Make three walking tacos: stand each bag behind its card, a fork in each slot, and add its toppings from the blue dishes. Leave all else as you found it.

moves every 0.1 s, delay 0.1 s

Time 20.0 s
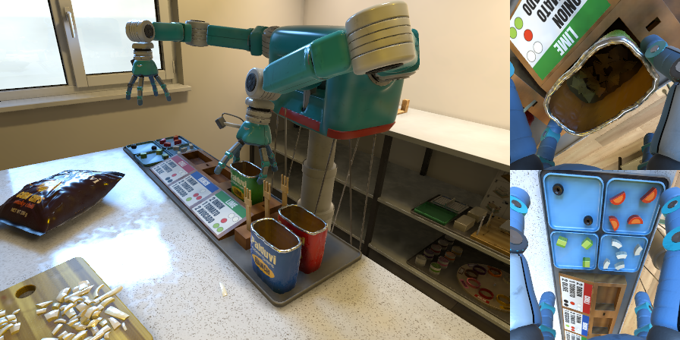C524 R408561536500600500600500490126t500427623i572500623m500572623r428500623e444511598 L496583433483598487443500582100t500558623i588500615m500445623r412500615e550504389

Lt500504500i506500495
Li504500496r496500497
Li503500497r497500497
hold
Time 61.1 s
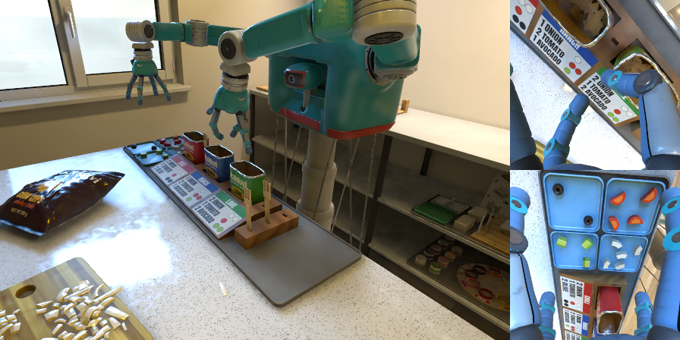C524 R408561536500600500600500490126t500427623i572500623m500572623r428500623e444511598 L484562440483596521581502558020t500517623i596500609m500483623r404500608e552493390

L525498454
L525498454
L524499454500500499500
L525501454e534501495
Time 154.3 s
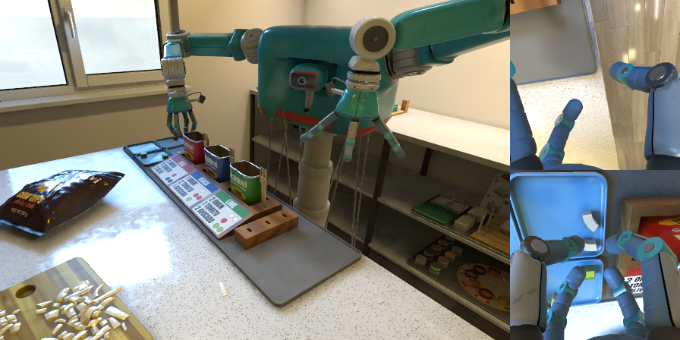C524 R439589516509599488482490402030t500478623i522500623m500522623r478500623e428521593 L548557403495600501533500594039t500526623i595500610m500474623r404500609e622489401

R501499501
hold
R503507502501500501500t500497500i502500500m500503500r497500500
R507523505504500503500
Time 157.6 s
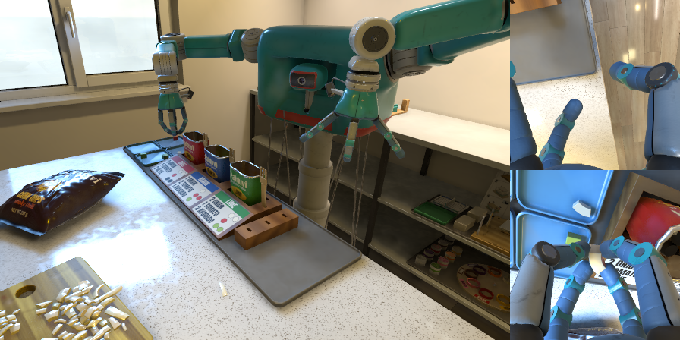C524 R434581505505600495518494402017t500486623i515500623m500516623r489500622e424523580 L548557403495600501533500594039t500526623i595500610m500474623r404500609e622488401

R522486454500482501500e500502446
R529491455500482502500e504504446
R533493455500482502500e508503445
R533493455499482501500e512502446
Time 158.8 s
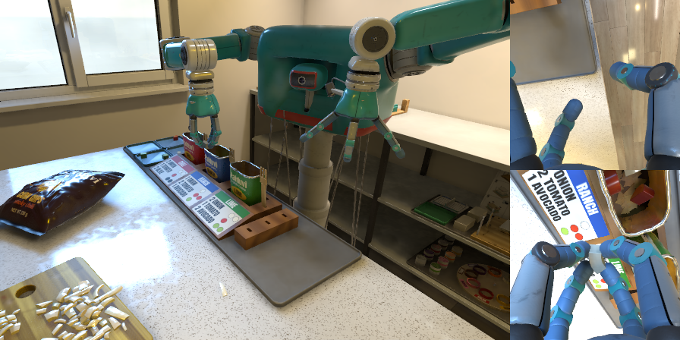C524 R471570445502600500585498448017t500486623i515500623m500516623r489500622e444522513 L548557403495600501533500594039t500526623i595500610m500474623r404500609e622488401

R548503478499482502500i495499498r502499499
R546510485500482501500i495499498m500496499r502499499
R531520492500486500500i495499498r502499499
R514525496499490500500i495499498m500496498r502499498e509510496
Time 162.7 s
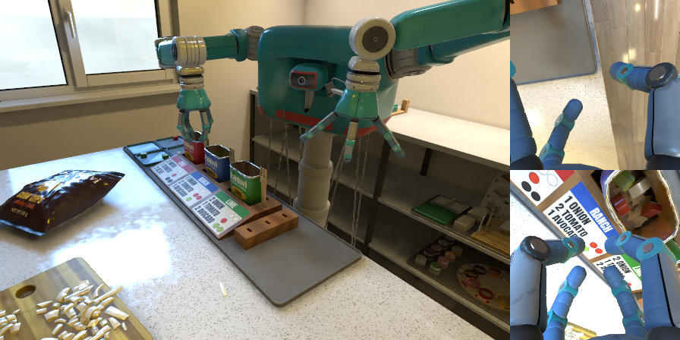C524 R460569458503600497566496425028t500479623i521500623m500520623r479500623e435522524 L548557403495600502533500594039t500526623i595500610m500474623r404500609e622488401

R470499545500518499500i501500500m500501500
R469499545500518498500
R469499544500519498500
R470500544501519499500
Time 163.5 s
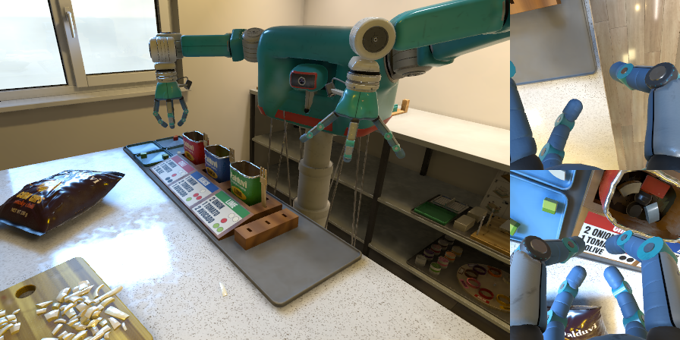C524 R435573498505600494515494401029t500479623i522500623m500521623r479500623e423521569 L548557403495600502533500594039t500526623i595500610m500474623r404500609e622489401

R497535532500517499500 Le500501500
R501533525500514499500
R502522515499509499500
R502511508500504499500
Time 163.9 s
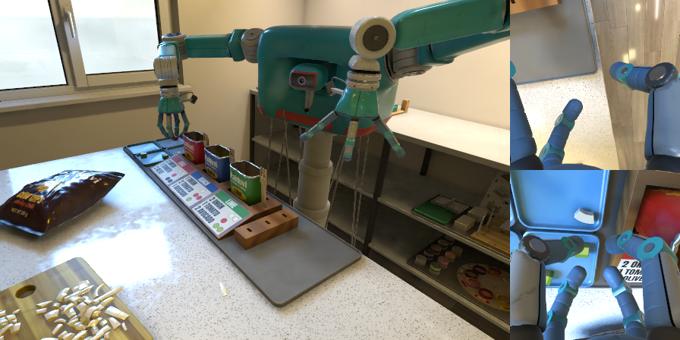C524 R434588510505600493492494401030t500478623i522500623m500521623r479500623e425523584 L548557403495600501533500594039t500526623i595500610m500474623r404500609e622488401

hold
hold
hold
hold
R504514503
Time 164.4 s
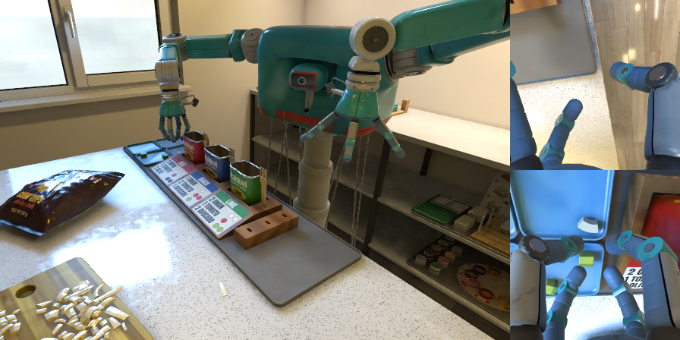C524 R434590511505600493490494401030t500478623i522500623m500521623r479500623e425524586 L548557403495600501533500594039t500526623i595500610m500474623r404500609e622489401

R507529505
R506529504
R503521502
R502512501
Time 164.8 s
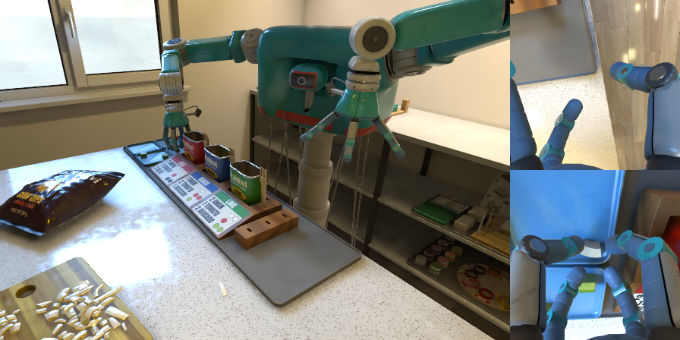C524 R436600513505600493490494401030t500478623i522500623m500521623r479500623e426528586 L548557403495600501533500594039t500526623i595500610m500474623r404500609e622489401

R501505501
R500501503
R499501505r499500500
R499502504
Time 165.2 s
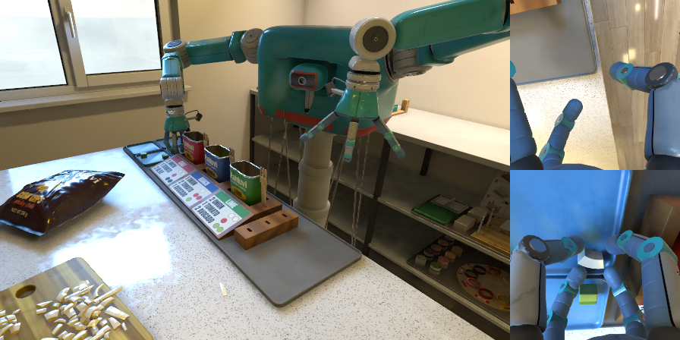C524 R436603513505600493490494401030t500478623i522500623m500521623r479500623e426530586 L548557403495600501533500594039t500526623i595500610m500474623r404500609e622489401

R500502502
R500501501
hold
Rr498500501
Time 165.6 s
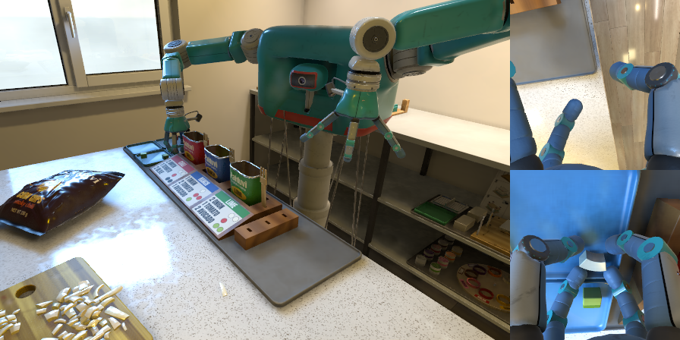C524 R436604514505600493490494401030t500478623i522500623m500521623r480500622e426530587 L548557403495600501533500594039t500526623i595500610m500474623r404500609e622489401

Rt500503500i496500500m500496500r502500501
Rt500511500i489500500m500490500r509500501
R501499500t500503499i495500498m500495498r504500499
Rt500505498i493500497m500492497r507500497
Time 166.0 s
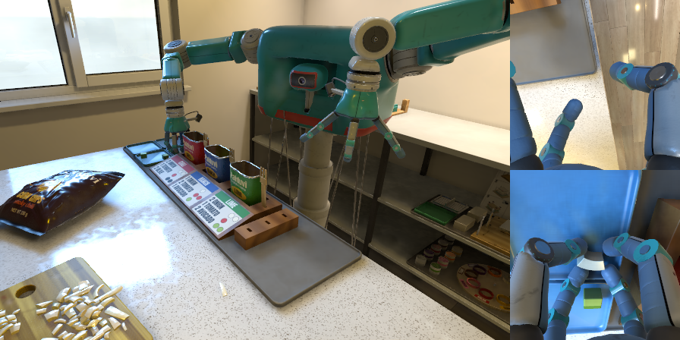C524 R436604514505600493490494401021t500483623i517500623m500517624r484500624e426530587 L548557403495600501533500594039t500526623i595500610m500474623r404500609e622489401

Rt500505498i494500498m500492497r507500497
Rt500505499i496500499m500495499r504500499
hold
hold
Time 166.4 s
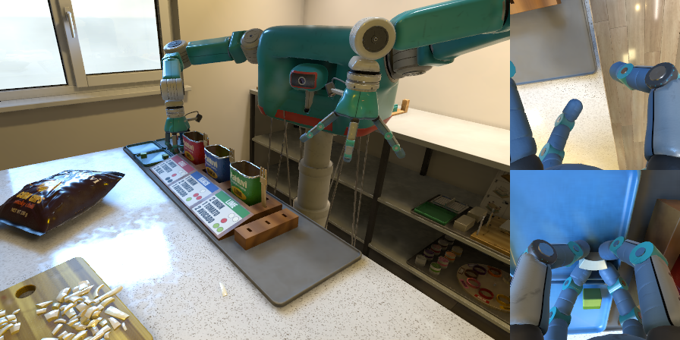C524 R436604514505600493490494401018t500484623i514500622m500515623r486500623e426530587 L548557403495600501533500594039t500526623i595500610m500474623r404500609e622489401

Rm500495498
R500496500500499500500
R500483500500495500500
R498468498500490501500
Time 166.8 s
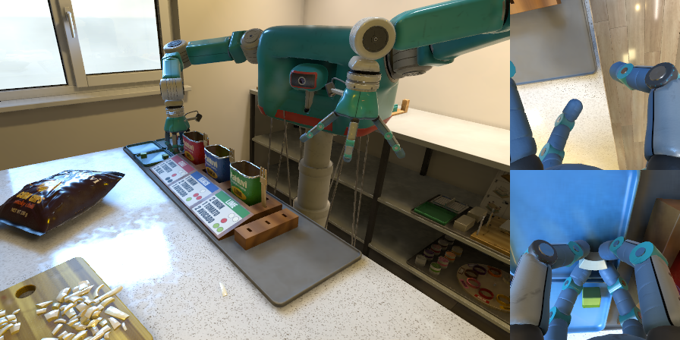C524 R436603514505600493492494401018t500484623i514500622m500515623r486500623e426530587 L548557403495600501533500594039t500526623i595500610m500474623r404500609e622489401

R492459489500486501500
R487456480500483501500i496500499r505500498
R489459469500482501500m500494498
R496464462500482502500t500505498
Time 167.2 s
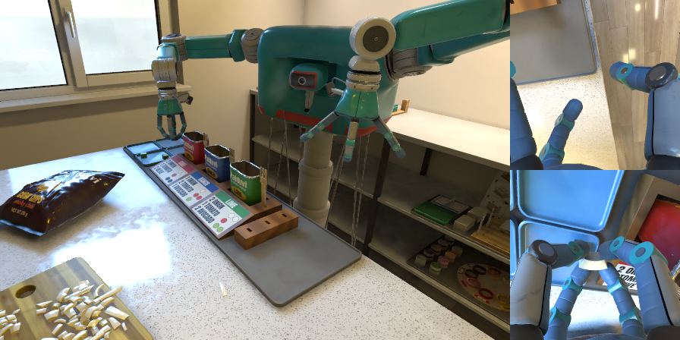C524 R432586508505600494514494401018t500484623i514500622m500515623r486500623e425524584 L548557403495600501533500594039t500526623i595500610m500474623r404500609e622489401

R508472457500482502500
R519481455500483501500i495499498r504499498
R526488455501483501500i495499498r505499498
R530492456500483502500i495499498r505499498
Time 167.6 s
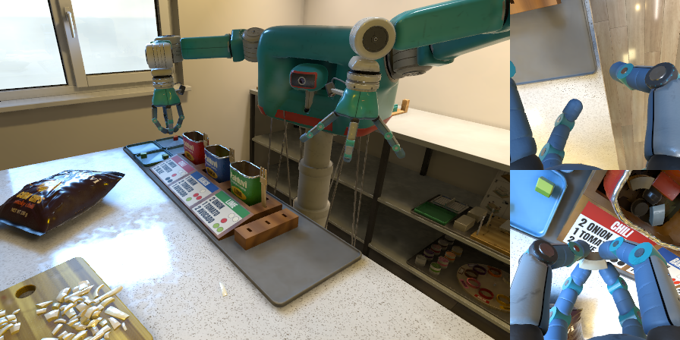C524 R436575488505600496540494408017t500484623i514500623m500515623r486500623e423523565 L548557403495600501533500594039t500526623i595500610m500474623r404500609e622489401

R532493457500483502500i495499498m501493497r505499498
R532493457500483501500
R532493457499483501500
R532494457499483501500
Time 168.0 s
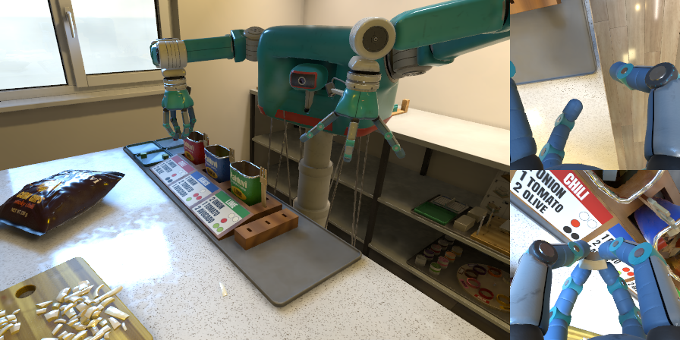C524 R450573469504600498563496422017t500484623i514500623m500515623r486500623e427525542 L548557403495600501533500594039t500526623i595500610m500474623r404500609e622489401

R532494457500483501500
R532493457500483502500e528491453
R536493460500483502500
R540494464499483501500
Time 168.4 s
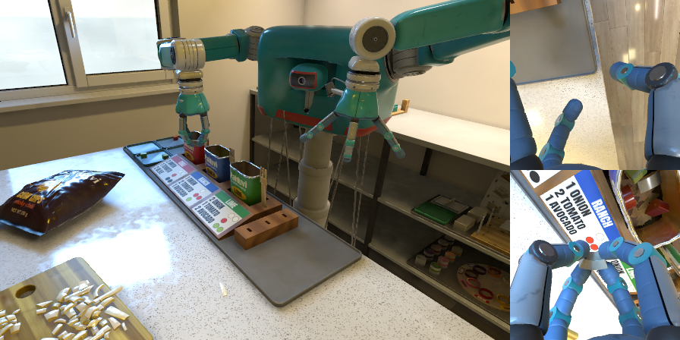C524 R464570449502600499581497441017t500484623i514500623m500515623r486500623e437523521 L548557403495600501533500594039t500526623i595500610m500474623r404500609e622489401

R545496472499483501500i495499497m501494497r505499498
R548498479500483501500i495499497m501494497r504499498
R550504486500483501500i495499497m501494497r504499498
R547511491500483501500i495499498m501494497r504499498
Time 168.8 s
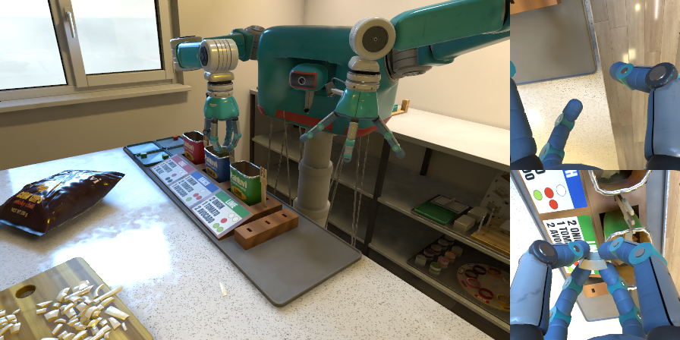C524 R483570437501600500593499464017t500484623i514500622m500515623r486500623e452521505 L548557403495600501533500594039t500526623i595500610m500474623r404500609e622489401

R531520496499486501500t500505497i495499498m501494497r505499498
R513524499500491500500i495499498m501494497r505499498
R503516501500495500500i495499498r504499499
R501505501t500505498i495499498m501494497r504499498
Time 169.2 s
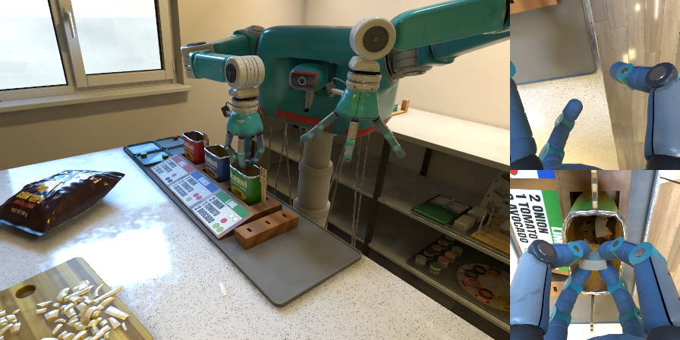C524 R494579435501600500598500481017t500485622i514500622m500515623r486500623e460525499 L548557403495600501533500594039t500526623i595500610m500474623r404500609e622489401

Ri495499498m501494497r504499498
Ri495499498r505499498
Rt500504498i496499498m501495498r503499499
Rt500501500i499500500m500498500r501500500
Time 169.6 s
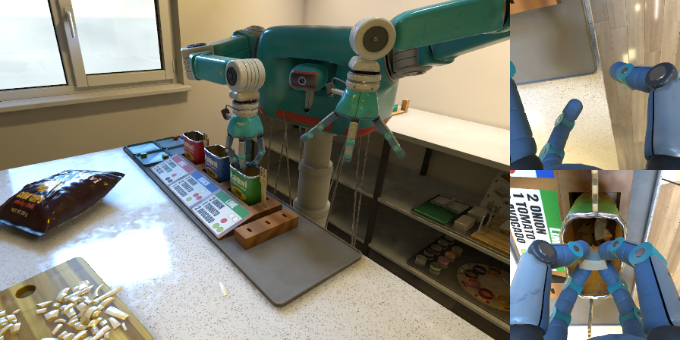C524 R494579435500600500598500482017t500484623i514500622m500515623r486500623e460526499 L548557403495600501533500594039t500526623i595500610m500474623r404500609e622489401

Rt500499500i501500500m500501500r499500500
Rt500498500i502500500m500502500r498500500
Rt500497500i503500500m500503500r497500500
Ri503500500m500503500r497500500
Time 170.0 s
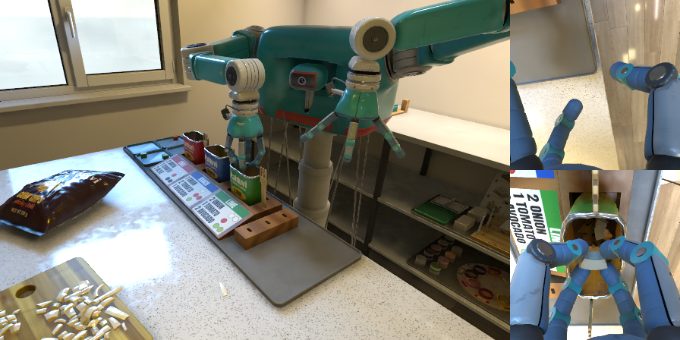C524 R494579435500600500598500482021t500483623i515500623m500516623r484500623e460526499 L548557403495600501533500594039t500526623i595500610m500474623r404500609e622489401

hold
Ri503500500m500502500r497500500
R501496502500501500500t500499500m500502500
R501483505500506500500
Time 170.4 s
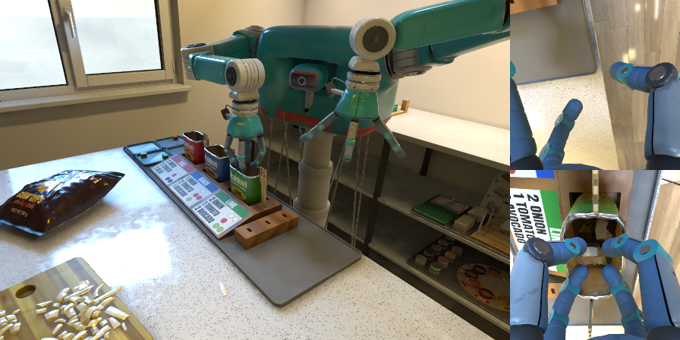C524 R494579436500600500598500482025t500481623i518500623m500519623r481500623e460526499 L548557403495600501533500594039t500526623i595500610m500474623r404500609e622489401

R500471512500511500500i502500501e489484506
R500474529500515500500
R498485546500517500500t500499500m500501500r499500500
R492494554500518500500i501500500
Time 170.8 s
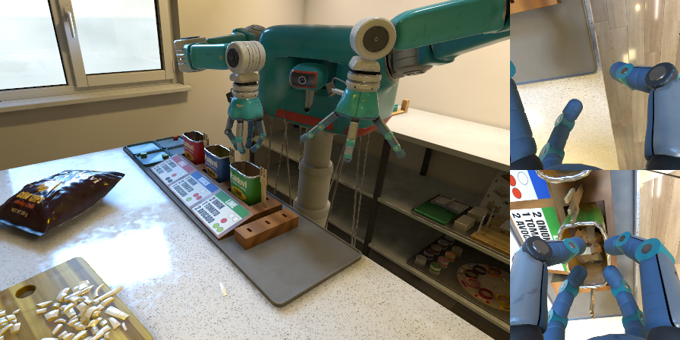C524 R495570444500600500594500465027t500480623i520500623m500520623r480500623e455521502 L548557403495600501533500594039t500526623i595500610m500474623r404500609e622488401

R486497555501518500500
R479499553501517500500
R474499550501517500500
R470499548501517500500
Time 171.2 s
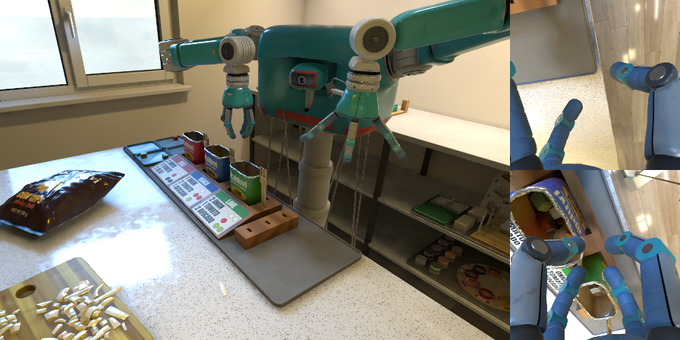C524 R487569467500600499581500442029t500479623i521500623m500521623r479500623e440523517 L548557403495600502533500594039t500526623i595500610m500474623r404500609e622488401

R469499547500517500500
R469499546500516500500
R469499545501516499500t500499500i501500500m500501500r499500500e479494556
R468499546501517499500
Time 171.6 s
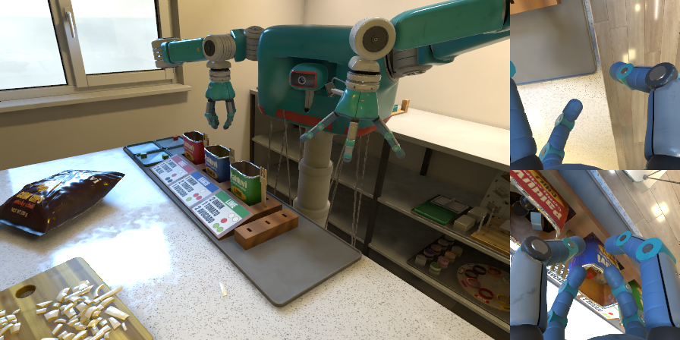C524 R474569488500600499564499423029t500479623i521500623m500521623r479500623e428524539 L548557403495600501533500594039t500526623i595500610m500474623r404500609e622488401

R468500546500517500500
R468501545500516501500
R468503544501516500500
R468507543501516500500
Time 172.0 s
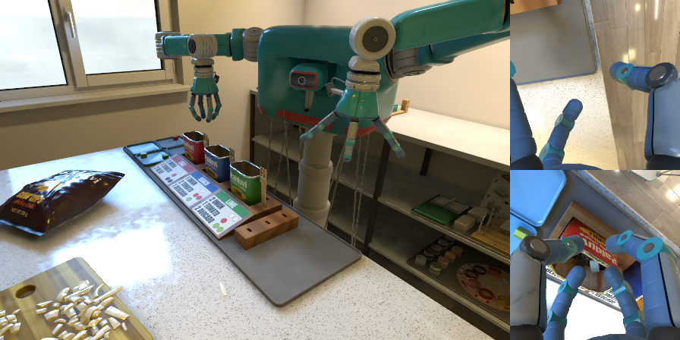C524 R460570508500600499542499409030t500478623i522500623m500522623r478500623e423520567 L548557403495600501533500594039t500526623i595500610m500474623r404500609e622488401

R467510542500516500500
R466514541500516500500
R466517540500516500500r499500500
R466519539500516500500
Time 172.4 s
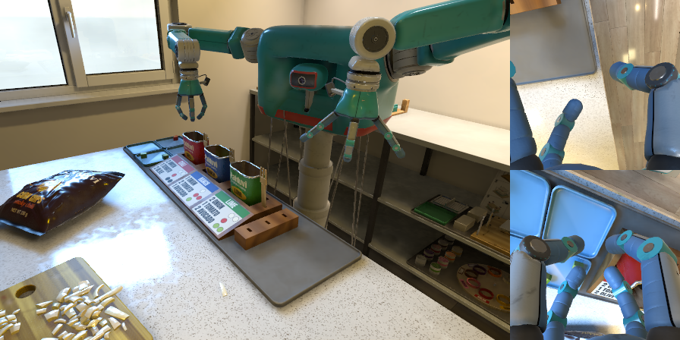C524 R445576526500600500519500402030t500478623i522500623m500522623r478500623e428514594 L548557403495600501533500594039t500526623i595500610m500474623r404500609e622488401

R466519539501516500500
R466519538501515500500
R467519537500515500500t500499500i501500500m500501500
R471517534500514500500
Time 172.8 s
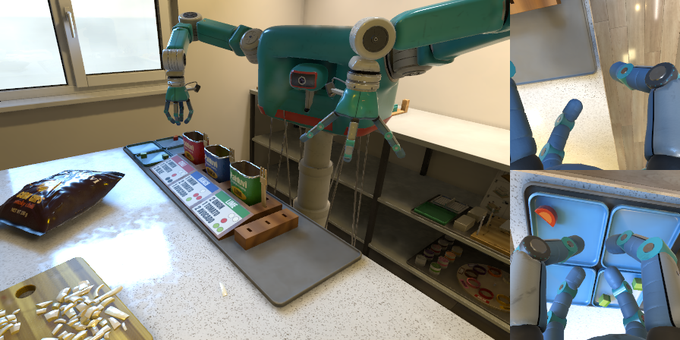C524 R430585543500600500495500400030t500478623i522500623m500522623r478500623e437505609 L548557403495600501533500594039t500526623i595500610m500474623r404500609e622488401

R476513527500511501500
R486507515500506501500
R496501505
hold
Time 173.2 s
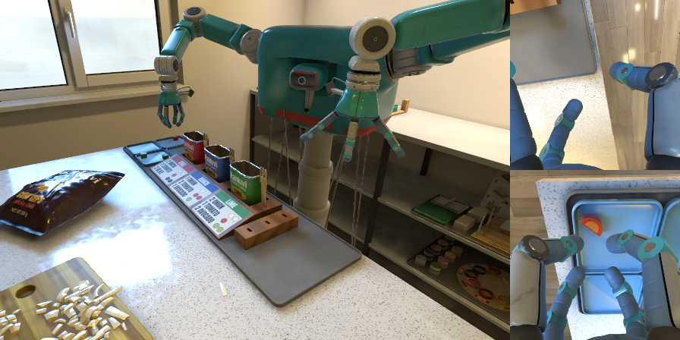C524 R421590553500600500482500402032t500477623i523500623m500523623r478500623e441501613 L548557403495600501533500594039t500526623i595500610m500474623r404500609e622488401

hold
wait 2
R501499499
hold
hold
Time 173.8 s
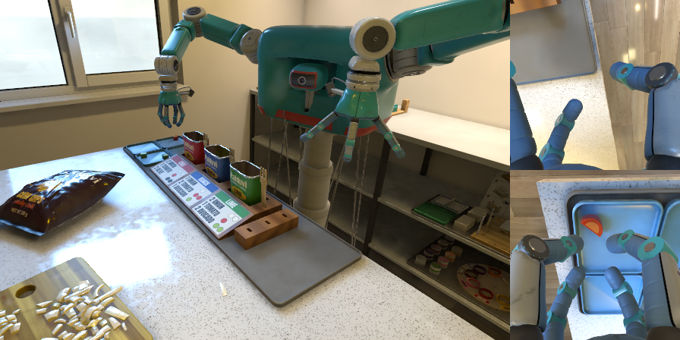C524 R422590553500600500482500402032t500477623i523500623m500523623r478500623e441501613 L548557403495600501533500594039t500526623i595500610m500474623r404500609e622488401

hold
R505515503500500499500
R508531505
R506531504
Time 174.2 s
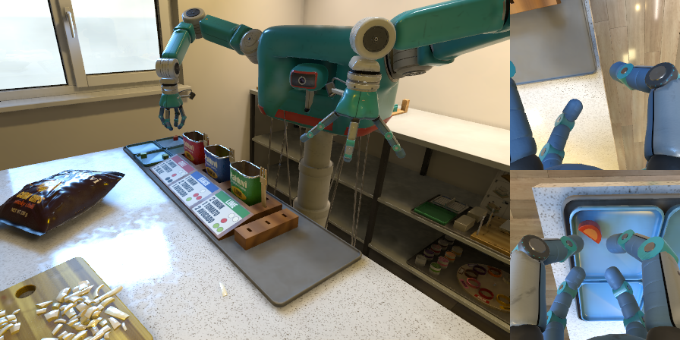C524 R423594553501600500482500402032t500477623i523500623m500523623r478500623e440502613 L548557403495600501533500594039t500526623i595500610m500474623r404500609e622488401

R502523502
R501513501
R501504500
R500502500
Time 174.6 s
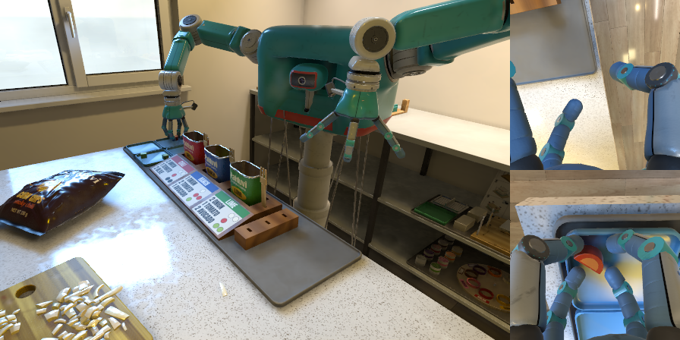C524 R424603554500600500482500402032t500477623i523500623m500523623r478500623e438508612 L548557403495600501533500594039t500526623i595500610m500474623r404500609e622488401

R500503500
R500502500
hold
Rt500504500i496500500m500496500r504500500
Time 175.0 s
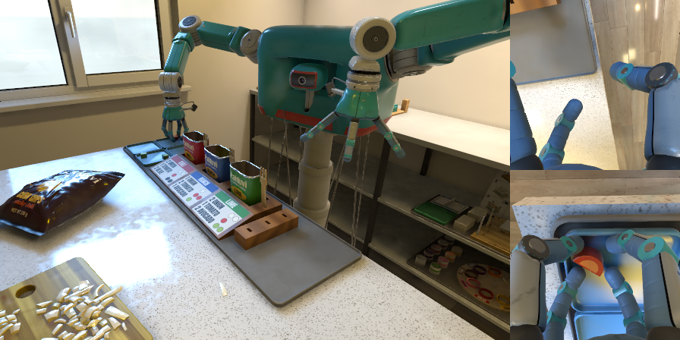C524 R424604554500600500482500402032t500477623i522500623m500522623r478500623e438509612 L548557403495600501533500594039t500526623i595500610m500474623r404500609e622488401

Rt500509500i491500500m500491500r509500500
Rt500504499i494500498m500494498r506500498
Rt500505498i492500497m500492497r507500497
Rt500505498i493500497m500491497r507500497
Ri495500499m500493498r504500499
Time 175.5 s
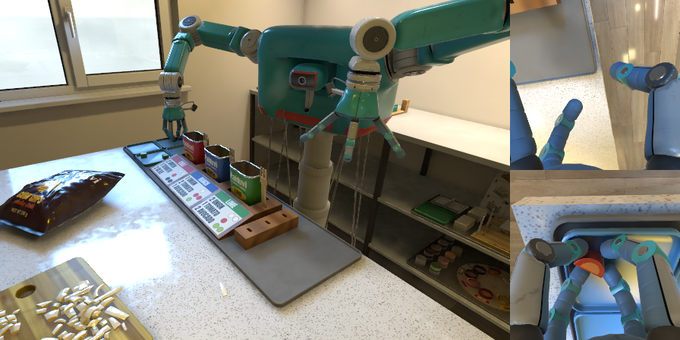C524 R424604554500600500482500402022t500482623i515500622m500518623r485500622e438509612 L548557403495600501533500594039t500526623i595500610m500474623r404500609e622488401

R500500500m500493498r504500499
hold
hold
R501484499499496500500
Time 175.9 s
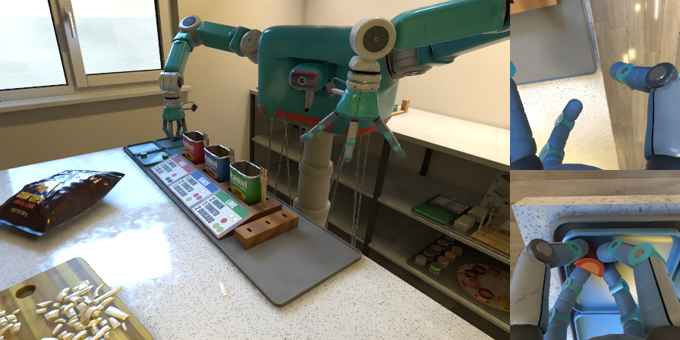C524 R424604554500600501482501402021t500483623i512500621m500517623r486500622e438510612 L548557403495600501533500594039t500526623i595500610m500474623r404500609e622488401

R501469494499491500500
R503465479500488500500t500504498i500500499m500495498r502500499
R506470463500486500500
R507476453500485500500e481517474
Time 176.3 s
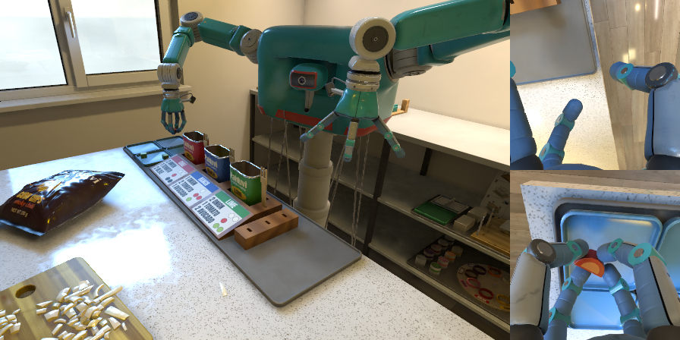C524 R424594550500600500493500400021t500483623i512500621m500517623r486500622e438506611 L548557403495600501533500594039t500526623i595500610m500474623r404500609e622488401

R507479450500485500500
R507480449500486500500
R508480450500486500500
R508480450499486501500
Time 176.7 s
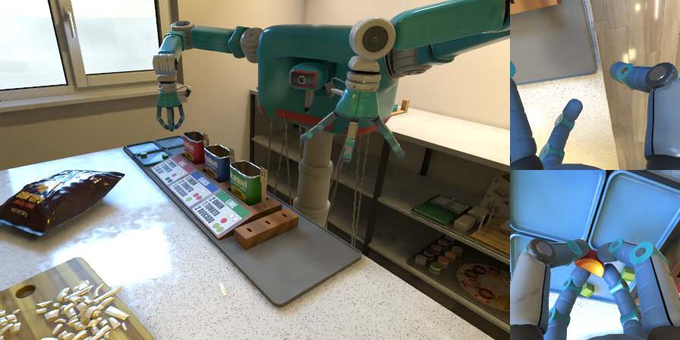C524 R427585528501600500515500401021t500483623i512500621m500517623r486500622e430514598 L548557403495600501533500594039t500526623i595500610m500474623r404500609e622488401

R508481450499486501500
R510482450500485500500
R513484450500485500500
R518487451500486500500
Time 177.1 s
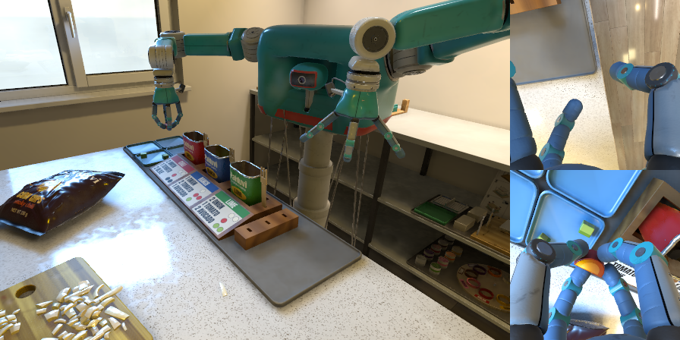C524 R430577506501600500537500407021t500483623i512500621m500517623r486500622e424521578 L548557403495600501533500594039t500526623i595500610m500474623r404500609e622488401

R522490452500486500500
R526493453499486501500
R530496455499485501500
R532498456499485500500
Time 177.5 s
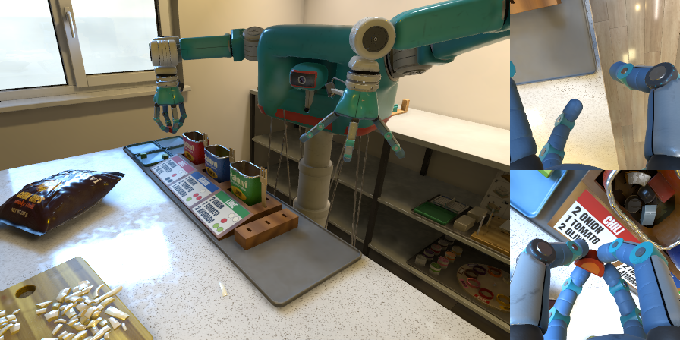C524 R439573484500600500556500417021t500483623i512500621m500517623r486500622e424524554 L548557403495600501533500594039t500526623i595500610m500474623r404500609e622488401

R532499456500486500500e515499452
R532499456500486500500
R532498456499486500500t500503499r503499499
R532498457499485500500r503499499
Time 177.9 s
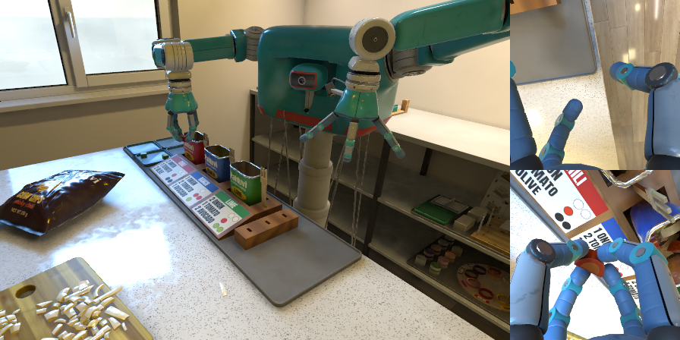C524 R453573464501600501573500432021t500483623i512500621m500517623r486500622e431524532 L548557403496600501533500594039t500526623i595500610m500474623r404500609e622489401

R532498457499485500500r503499499
R534499458499486500500r503499499
R538499461500486500500r502499499
R543498467500485501500r502498499
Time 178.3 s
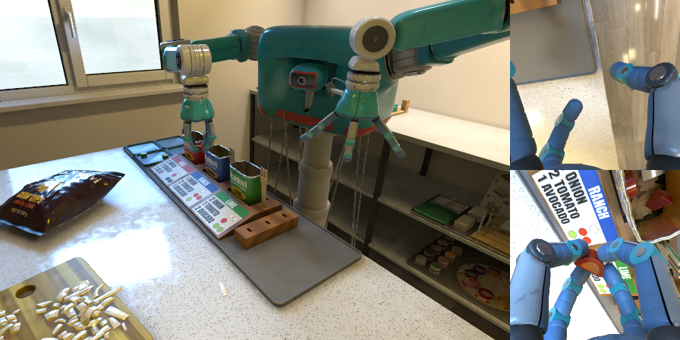C524 R467573445501600500586499449021t500483623i512500621m500517623r486500622e443524513 L548557403495600501533500594039t500526623i595500610m500474623r404500609e622488401

R547498474499485501500r503498499
R550500482499486500500r503498499
R549503489499486500500m501496498r503498499
R535512494499489500500m501496498r503498499
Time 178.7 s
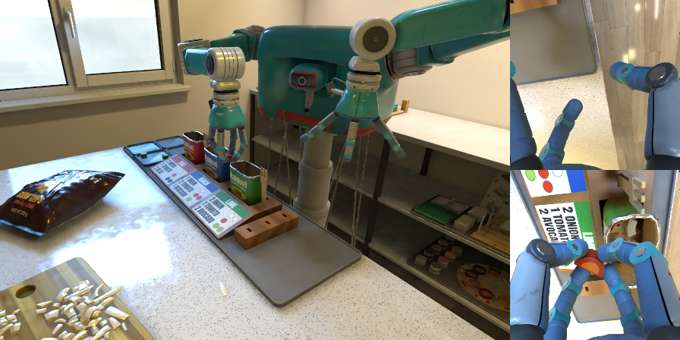C524 R487573432500600500595500470021t500483623i512500621m500517623r486500622e460523499 L548557403495600501533500594039t500526623i595500610m500474623r404500609e622488401

R518518498500493500500i500500501r503498499
R506513500r503498499
R502504501500499499500m501495499r502498499
R501500501i499500500m501495499r502498499
